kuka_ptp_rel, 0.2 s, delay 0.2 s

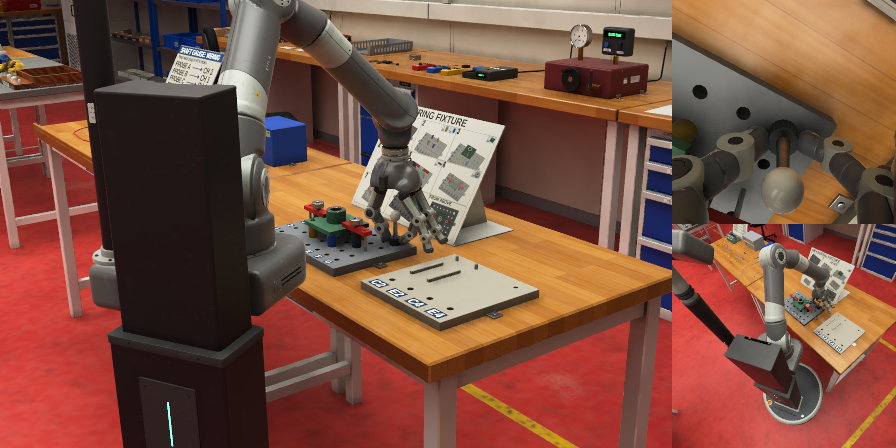R joints -20 36 -40 110 18 53 43, 562 -102 45, 0 0 -100, -8 -100 0, 21, tips 0 -24 176, 30 102 174, 0 20 178, -30 95 176. Torso joints 733. Base. Camera -1106 -778 674, 85 42 -32, 44 -90 -3

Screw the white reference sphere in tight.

PTP_REL {A1 -0.14, A2 0.07, A3 -0.17, A4 0.00, A5 0.13, A6 0.08, A7 0.82}
GRIP(6.0)
